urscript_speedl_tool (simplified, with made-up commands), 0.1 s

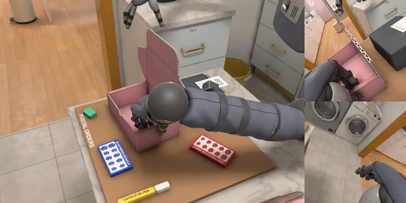R -34 427 952, 0 100 0, -100 0 -5, 96, tips 15 -12 123, 21 106 124, 4 106 125, -13 107 122, -28 104 102. L 6 506 521, 6 99 12, 39 9 -92, 5, tips 16 -35 124, 21 -56 125, 4 -55 125, -13 -54 122, -28 -53 109. Base. Camera 574, -1 63 78, 100 2 0

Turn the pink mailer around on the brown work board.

right: speedl(in_tool([0.000, 0.000, 0.000, 0.00, 0.00, 0.00]), a=5)
right: rq_move(0)
right: set_thumb([0.000, 0.000, 0.000])
right: set_index([0.000, 0.000, 0.000])
right: set_middle([0.000, 0.000, 0.000])
right: set_ring([0.000, 0.000, 0.000])
right: set_little([0.000, 0.000, 0.000])
left: speedl(in_tool([0.007, -0.006, -0.069, 0.00, 0.00, 0.00]), a=5)
left: rq_move(255)
left: set_thumb([0.000, 0.000, 0.000])
left: set_index([-0.004, 0.010, -0.006])
left: set_middle([0.000, 0.000, 0.000])
left: set_ring([0.000, 0.000, 0.000])
left: set_little([0.000, 0.000, 0.000])
set_base([0.000, 0.000, 0.00])
